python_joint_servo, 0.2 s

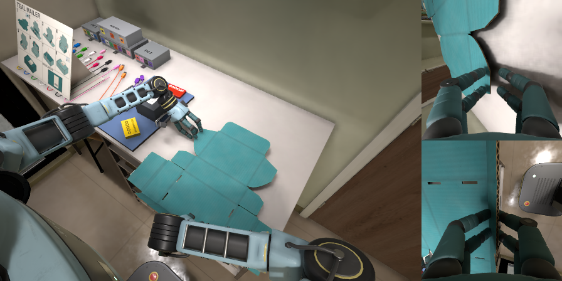R joints 77 18 -116 125 -135 82 115, 302 -17 892, 30 1 -95, -95 -6 -31, 0, tips 19 -6 127, 19 7 127, -19 7 128, -19 -6 127. L joints 47 32 -40 48 -86 75 84, 592 219 905, 13 -70 -71, 3 71 -70, 20, tips 19 19 130, 19 -17 130, -19 -17 131, -19 17 130. Torso joints 784. Base. Camera 177 -160 1591, 49 36 -80, 62 -78 3
right.servo_j([1.336, 0.305, -2.022, 2.183, -2.364, 1.423, 2.003])
right.gripper.move(0.000)
right.move_thumb(0.019, -0.006, 0.127)
right.move_index(0.019, 0.007, 0.127)
right.move_middle(-0.019, 0.007, 0.128)
right.move_ring(-0.019, -0.006, 0.127)
left.servo_j([0.821, 0.558, -0.696, 0.837, -1.494, 1.304, 1.473])
left.gripper.move(0.020)
left.move_thumb(0.019, 0.019, 0.130)
left.move_index(0.019, -0.017, 0.130)
left.move_middle(-0.019, -0.017, 0.131)
left.move_ring(-0.019, 0.017, 0.130)
torso.move(0.784)
base.move(0.000, 0.000, 0.000)

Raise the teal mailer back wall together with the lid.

right.servo_j([1.336, 0.303, -2.022, 2.180, -2.360, 1.424, 2.000])
right.move_thumb(0.019, 0.010, 0.118)
right.move_index(0.019, -0.022, 0.107)
right.move_middle(-0.019, -0.022, 0.107)
right.move_ring(-0.019, 0.023, 0.106)
left.servo_j([0.826, 0.517, -0.704, 0.826, -1.492, 1.289, 1.493])
left.gripper.move(0.015)
left.move_thumb(0.019, 0.015, 0.131)
left.move_index(0.019, -0.014, 0.131)
left.move_middle(-0.019, -0.014, 0.131)
left.move_ring(-0.019, 0.014, 0.131)
